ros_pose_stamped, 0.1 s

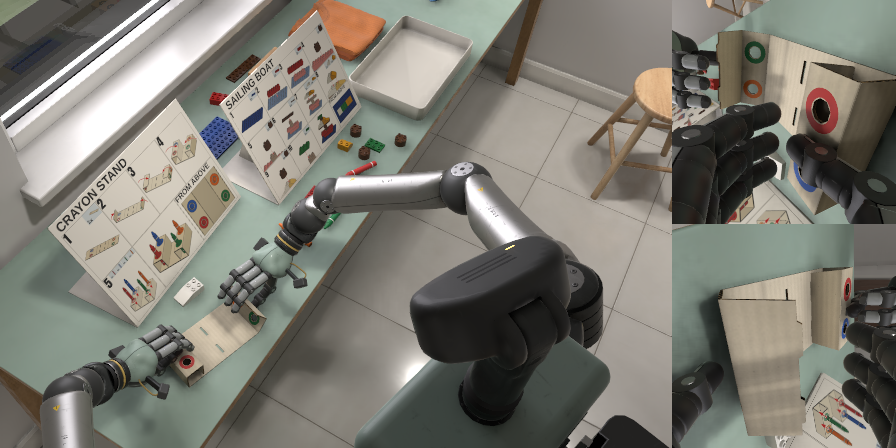R 615 -49 60, 2 82 -57, 1 57 82, 86, tips 0 -53 145, 23 51 147, 0 50 147, -23 50 146. L 620 120 71, 6 -85 -53, -5 53 -85, 4, tips 0 11 144, 23 -11 147, 0 -11 147, -23 -11 147. Base. Camera -32 379 1336, 41 -45 -79, -71 -71 3
right_pose: {position: {x: 0.6154, y: -0.0486, z: 0.0602}, orientation: {x: 0.008, y: 0.887, z: 0.462, w: 0.005}}
right_gripper: {position: 0.0860}
right_thumb: {thumb_x: 0.0000, thumb_y: -0.0533, thumb_z: 0.1447}
right_index: {index_x: 0.0230, index_y: 0.0508, index_z: 0.1467}
right_middle: {middle_x: 0.0000, middle_y: 0.0505, middle_z: 0.1465}
right_ring: {ring_x: -0.0230, ring_y: 0.0504, ring_z: 0.1464}
left_pose: {position: {x: 0.6201, y: 0.1201, z: 0.0707}, orientation: {x: -0.036, y: 0.874, z: -0.484, w: 0.015}}
left_gripper: {position: 0.0044}
left_thumb: {thumb_x: 0.0000, thumb_y: 0.0109, thumb_z: 0.1440}
left_index: {index_x: 0.0230, index_y: -0.0114, index_z: 0.1470}
left_middle: {middle_x: 0.0000, middle_y: -0.0112, middle_z: 0.1467}
left_ring: {ring_x: -0.0230, ring_y: -0.0112, ring_z: 0.1467}
base: {forward: 0.0000, left: 0.0000, turn_left: 0.000}

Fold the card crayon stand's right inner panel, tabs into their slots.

right_pose: {position: {x: 0.6157, y: -0.0486, z: 0.0598}, orientation: {x: 0.008, y: 0.887, z: 0.462, w: 0.005}}
right_thumb: {thumb_x: 0.0000, thumb_y: -0.0532, thumb_z: 0.1451}
right_index: {index_x: 0.0230, index_y: 0.0509, index_z: 0.1467}
right_middle: {middle_x: 0.0000, middle_y: 0.0508, middle_z: 0.1465}
right_ring: {ring_x: -0.0230, ring_y: 0.0507, ring_z: 0.1464}
left_pose: {position: {x: 0.6191, y: 0.1197, z: 0.0628}, orientation: {x: -0.036, y: 0.875, z: -0.483, w: 0.014}}
left_gripper: {position: 0.0064}
left_thumb: {thumb_x: 0.0000, thumb_y: 0.0134, thumb_z: 0.1449}
left_index: {index_x: 0.0230, index_y: -0.0116, index_z: 0.1467}
left_middle: {middle_x: 0.0000, middle_y: -0.0117, middle_z: 0.1468}
left_ring: {ring_x: -0.0230, ring_y: -0.0117, ring_z: 0.1467}
base: {forward: 0.0001, left: 0.0000, turn_left: 0.000}
